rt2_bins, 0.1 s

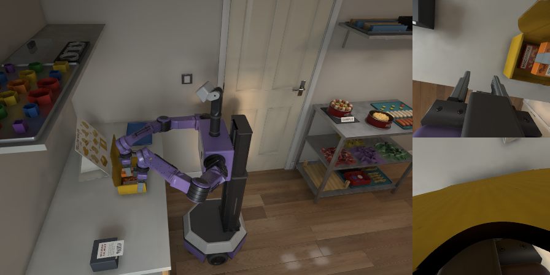R 570 56 896, 0 0 -100, 6 -100 0, 54. L 482 249 963, 21 3 -98, 6 -100 -2, 50. Base. Camera 286 1229 2019, -12 -79 -60, -99 12 4

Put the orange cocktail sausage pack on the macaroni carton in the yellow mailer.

0 127 129 115 128 128 128 117 128 128 128 128 128 128 119 128 128 128
